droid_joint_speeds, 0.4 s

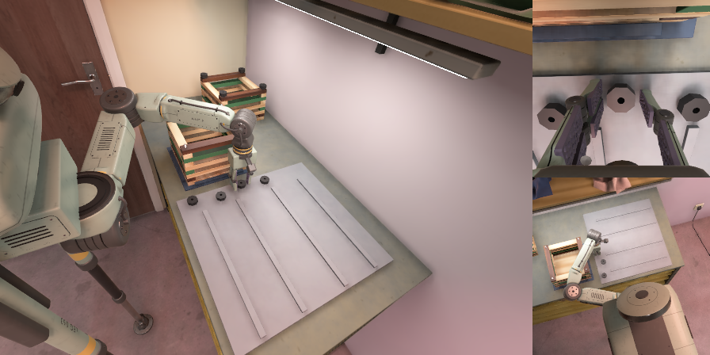R joints -75 106 84 114 -106 -89 -128, 646 120 34, 0 0 -100, 100 -4 0, 46. Torso joints 619. Base. Camera 357 -448 674, 41 59 -69, 87 -49 10

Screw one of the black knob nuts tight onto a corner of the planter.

[0.00, -0.01, 0.01, 0.00, 0.01, 0.00, 0.02, 0.81, 0.000, 0.000, 0.000, 0.000]
